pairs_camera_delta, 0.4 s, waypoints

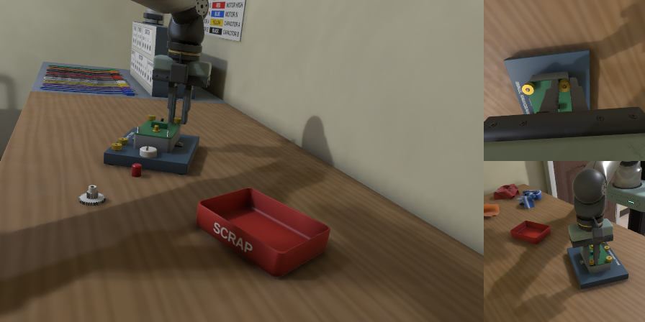R -135 -93 797, -15 94 31, 99 15 1, 16. Camera 256, 14 -94 -32

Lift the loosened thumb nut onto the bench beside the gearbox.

rotation rx=+0.7 ry=-4.3 rz=-1.5 grip=-16
